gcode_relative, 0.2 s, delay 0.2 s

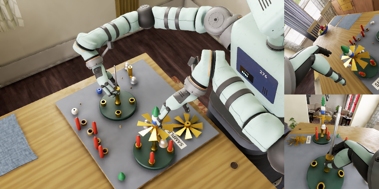R 512 -291 114, -49 29 -82, 50 86 0, 20, tips 13 23 105, 20 55 106, 5 56 106. L 467 16 273, 0 0 -100, -100 0 0, 81, tips 13 10 103, 18 -89 104, 3 -90 105. Camera 827 469 1049, -32 -56 -76, -87 49 0

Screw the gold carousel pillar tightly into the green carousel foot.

T1 G91 G1 X-0.7 Y0.4 Z-2.1 A0.1 B0.0 C-2.3 S1.8
T1 M100 (thumb) 2.2 22.6 -10.0
T1 M100 (index) -1.3 -9.6 -4.3
T1 M100 (middle) -0.9 -11.5 -4.4
